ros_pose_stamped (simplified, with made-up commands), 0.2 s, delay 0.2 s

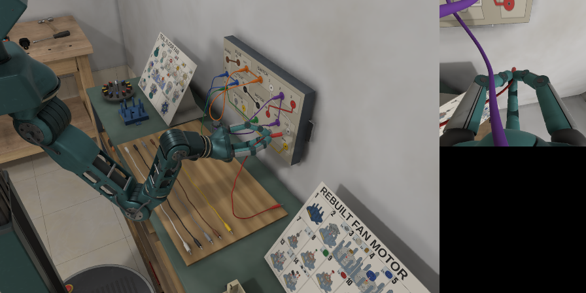R 584 -256 1203, 91 -38 17, -34 -45 83, 2, tips 0 -9 153, 7 4 153, -9 5 153. Base. Camera 121 -834 1766, 38 67 -63, 88 -48 2
pose: {position: {x: 0.5836, y: -0.2565, z: 1.2027}, orientation: {x: 0.616, y: 0.191, z: 0.588, w: 0.488}}
gripper: {position: 0.0016}
thumb: {thumb_x: 0.0000, thumb_y: -0.0091, thumb_z: 0.1528}
index: {index_x: 0.0072, index_y: 0.0041, index_z: 0.1527}
middle: {middle_x: -0.0086, middle_y: 0.0049, middle_z: 0.1532}
base: {forward: 0.0000, left: 0.0000, turn_left: 0.000}

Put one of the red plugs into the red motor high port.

pose: {position: {x: 0.5709, y: -0.2644, z: 1.1820}, orientation: {x: 0.648, y: 0.044, z: 0.611, w: 0.452}}
gripper: {position: 0.0003}
thumb: {thumb_x: 0.0000, thumb_y: -0.0082, thumb_z: 0.1524}
index: {index_x: 0.0059, index_y: 0.0030, index_z: 0.1522}
middle: {middle_x: -0.0022, middle_y: 0.0013, middle_z: 0.1495}
